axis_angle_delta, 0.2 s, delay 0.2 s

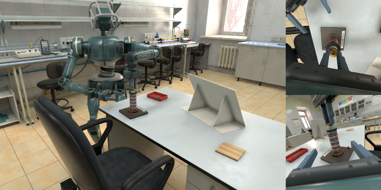R 492 96 113, 42 91 0, 91 -42 0, 110. L 542 203 192, 0 1 -100, -29 96 1, 24. Base. Camera 1824 99 618, -93 12 -35, 13 99 0

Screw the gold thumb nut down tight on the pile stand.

right position: 0.0 0.0 0.0
left position: 0.0 -0.1 0.0; rotation: -0.02 0.00 -1.00 0.5; gripper: 3.6
base: 0.0 0.0 0.0
